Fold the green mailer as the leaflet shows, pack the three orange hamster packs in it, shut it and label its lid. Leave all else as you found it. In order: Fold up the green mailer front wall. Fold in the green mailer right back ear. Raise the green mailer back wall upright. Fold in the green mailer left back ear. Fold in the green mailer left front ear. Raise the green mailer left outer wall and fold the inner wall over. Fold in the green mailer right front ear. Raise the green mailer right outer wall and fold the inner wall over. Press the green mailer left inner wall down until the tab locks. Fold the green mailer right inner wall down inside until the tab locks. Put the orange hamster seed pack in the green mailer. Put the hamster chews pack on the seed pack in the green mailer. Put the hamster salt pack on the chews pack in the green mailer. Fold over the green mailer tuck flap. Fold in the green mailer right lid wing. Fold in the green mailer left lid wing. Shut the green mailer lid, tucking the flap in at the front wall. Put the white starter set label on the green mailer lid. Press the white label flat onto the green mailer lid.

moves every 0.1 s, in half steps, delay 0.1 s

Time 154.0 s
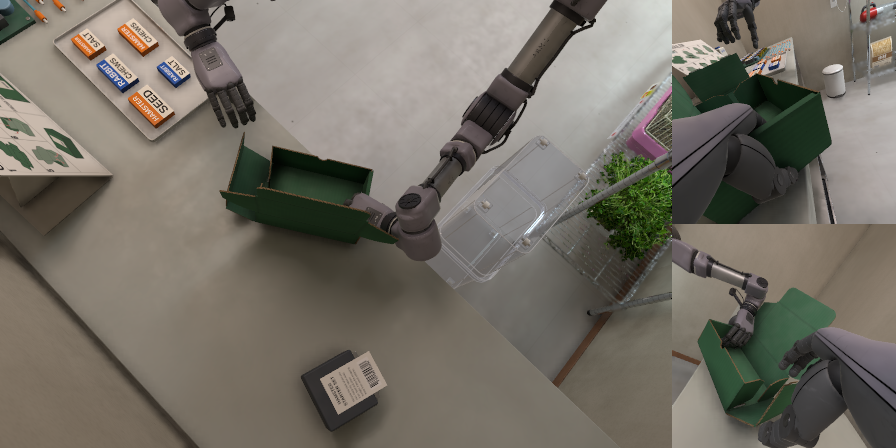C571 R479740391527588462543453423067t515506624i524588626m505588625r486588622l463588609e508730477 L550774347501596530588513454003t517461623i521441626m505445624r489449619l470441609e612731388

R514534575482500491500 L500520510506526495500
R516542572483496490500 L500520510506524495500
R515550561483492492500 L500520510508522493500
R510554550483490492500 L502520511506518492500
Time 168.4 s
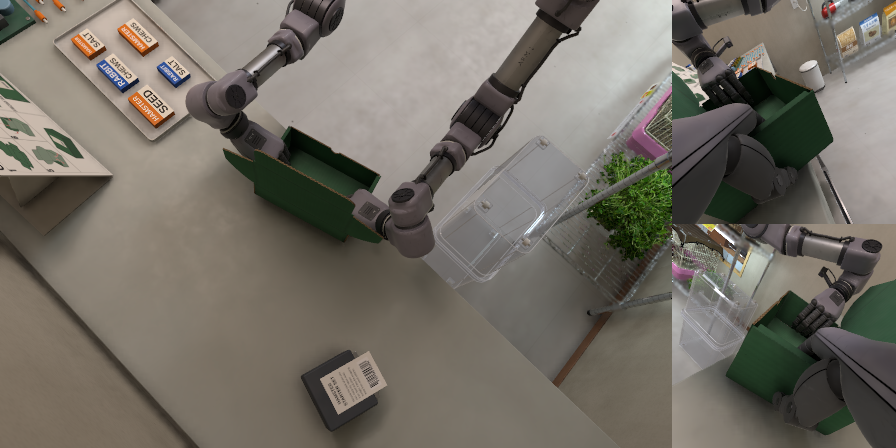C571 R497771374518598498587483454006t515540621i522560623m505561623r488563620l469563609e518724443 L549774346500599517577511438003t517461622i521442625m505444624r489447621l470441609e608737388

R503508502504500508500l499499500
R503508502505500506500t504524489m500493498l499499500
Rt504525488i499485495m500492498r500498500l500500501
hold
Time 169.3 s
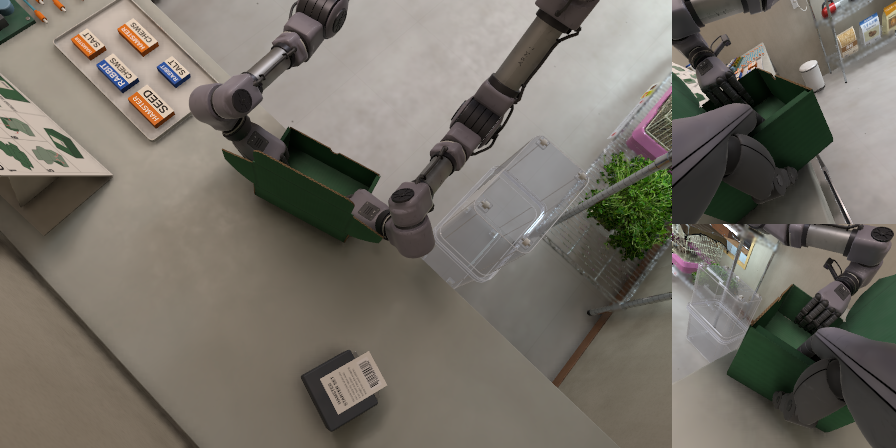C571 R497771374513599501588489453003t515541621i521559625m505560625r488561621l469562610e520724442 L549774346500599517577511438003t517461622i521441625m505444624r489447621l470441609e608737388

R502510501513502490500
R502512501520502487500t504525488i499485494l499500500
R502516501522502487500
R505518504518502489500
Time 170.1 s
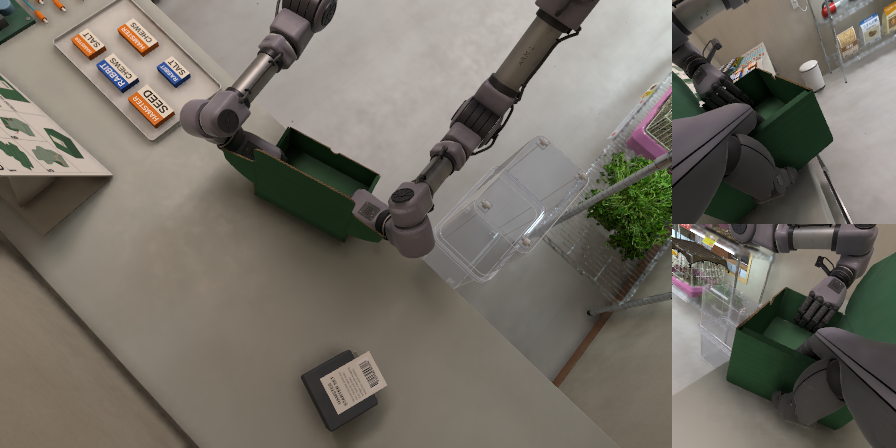C571 R497772373522596516587488452003t516541622i521558625m505559624r488560620l469562609e512710434 L549774346500599517577511438003t517461622i521441625m505444624r489447621l470441609e608737388

R509534514
hold
R510534517
hold
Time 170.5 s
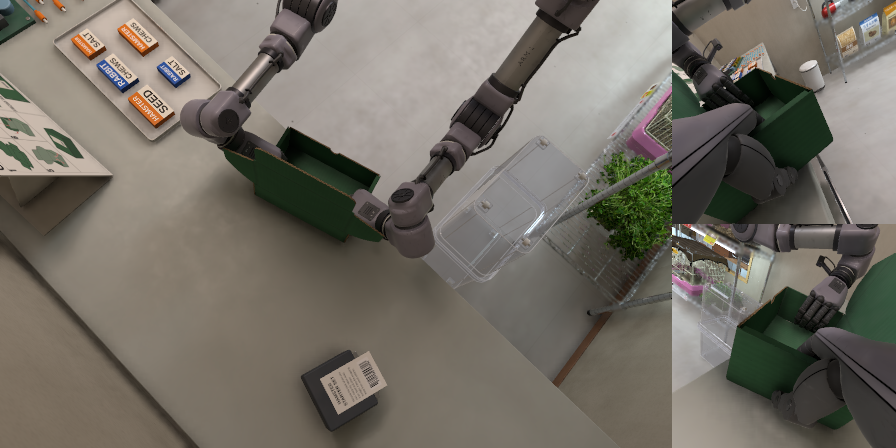C571 R497772373521596515587488452003t517541621i521559625m505559624r488560620l469562609e513711435 L549774346500599517577511438003t517461622i521442625m505444624r489447621l470441609e608737388

hold
R506516509505502496500 L504508505
R502502504501502498500t502522489 L502498501t502474488i499517494r500502499
R495500506500506500500t502521490i499486494 L491498498500500500500t502475488i499516494m500507497
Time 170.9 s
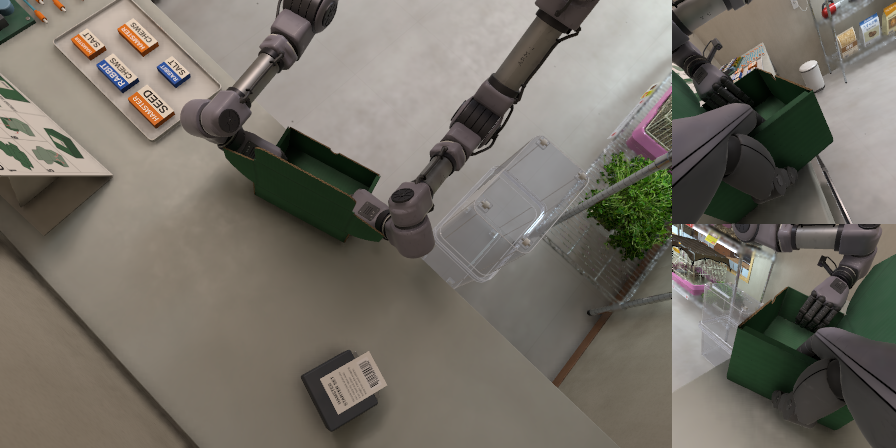C571 R497772373521597515588489453003t517541621i522559625m505559625r488560621l469562609e513711435 L549774346501598517578510438003t517461622i521441625m505444624r489447621l470441609e608737388

R487500510500510500500t502521491 L478498499t502476489
R473502520498516499500t502520491m500493497r500498500 L458498496499498502500t501479491i499514495m500506498
R464502525497520500500i499487495 L444500495499496502500t502476489i499515494m500507497
R461502529496522502500 L439500495497494500500t502476489
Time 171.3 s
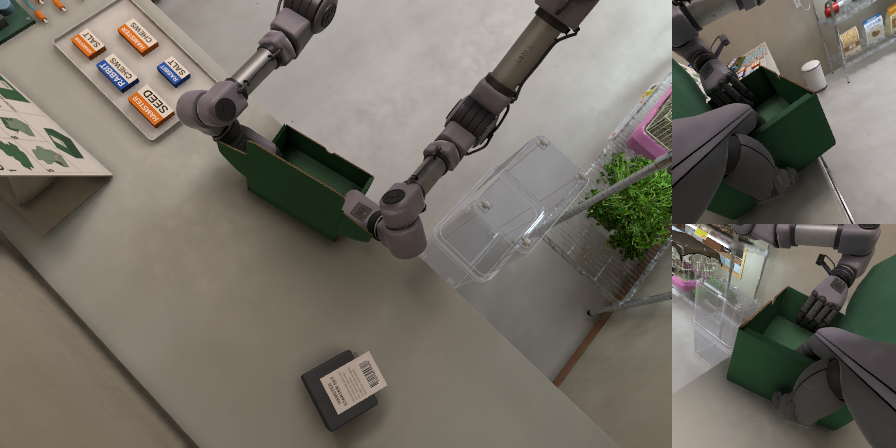C571 R493772376521597512584489446004t516540622i521559625m505559625r488561621l469562609e513716438 L543773346500598517578511439004t516462623i521442625m505444625r489446621l470441609e604735387

R465502527493522502500 L442500494i499513495
R473502520494518501500 L454500495499496502500
R482502511497512500500 L470500497
R492502504 L484502498
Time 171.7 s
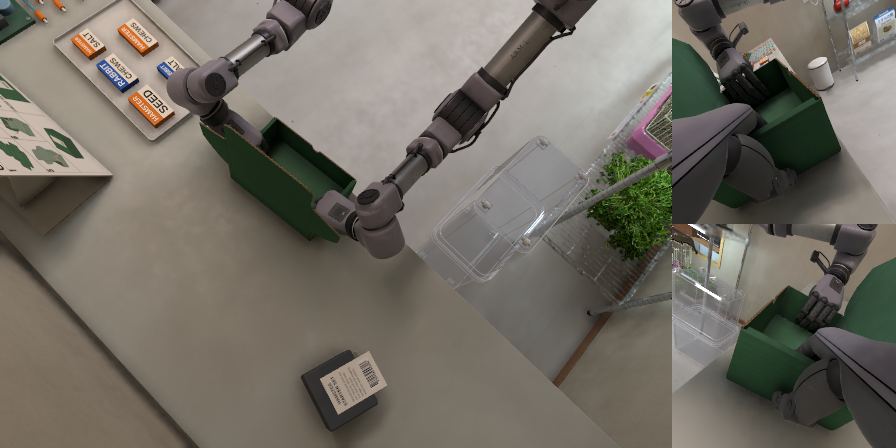C571 R486772381520598506576488436004t516540622i521559625m505560625r488561621l469562609e511724447 L532773345499599517580511441004t515462623i521444625m505443625r488443622l469441609e595728385

Rt503519491r500496499 Lt505476489i499510496r501507497
hold
hold
L500500500 B505500500
B517500501
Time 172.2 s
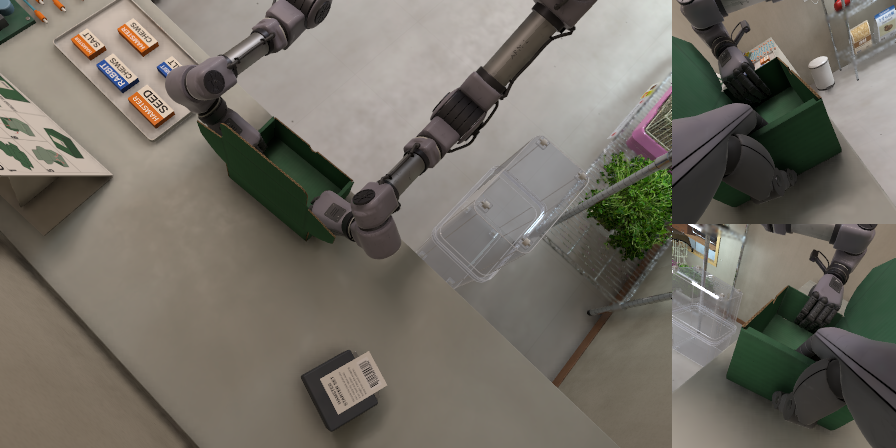C571 R485772381520598506575488435004t516540622i521559625m505560625r488560622l469563609e511725448 L531773344499599516580510440004t515462623i521444625m505443625r488443622l469440609e593727385

B531499502
B539499503
B535500502
Lt506475489l499501500 B521500501
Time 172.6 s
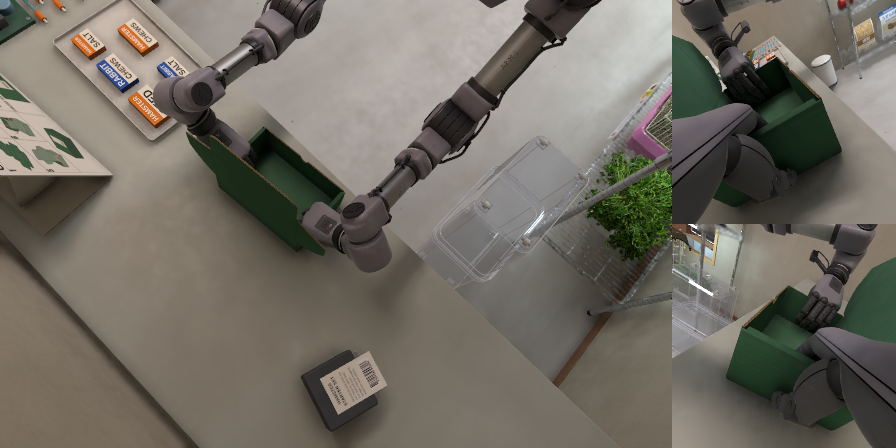C571 R478771372520598506575488435004t516540622i521559625m505559625r488560622l469562609e504725439 L524773335499599516580511441004t515462623i521444625m505443625r488443622l469440609e586727376

hold
L504504508500498500500
Rt504520491i499488495r500496498
hold
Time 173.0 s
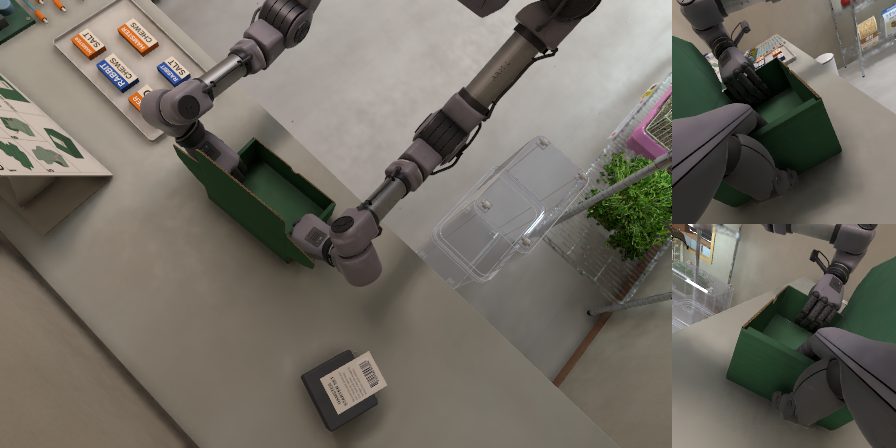C571 R475772367520598506575488435004t516540622i521559625m505559625r488560622l469562609e500724435 L521773331499599516580510441004t516462623i521444625m505443625r488443622l469440609e583727372

hold
hold
R500500500500500500500t503514495i499492497m500495498r500498499 L502504501500500500500
R500498500t501504498i500498499m500499499r500499500 L502508504
